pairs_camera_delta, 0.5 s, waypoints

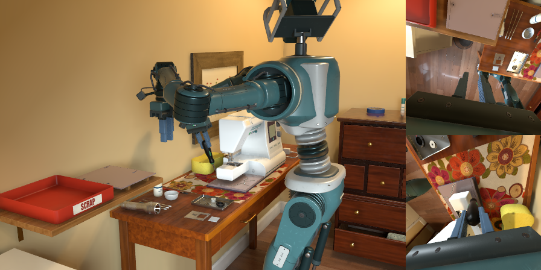R 13 46 1864, 34 92 21, -79 16 59, 25. L -115 8 1324, 1 98 21, 51 -19 84, 23. Base. Camera 1382, -2 -98 -21

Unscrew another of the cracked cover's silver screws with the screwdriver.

R: position x=+0 y=+2 z=+1 rotation rx=-21.4 ry=-58.4 rz=-13.4 grip=-25 | L: position x=+0 y=+0 z=+0
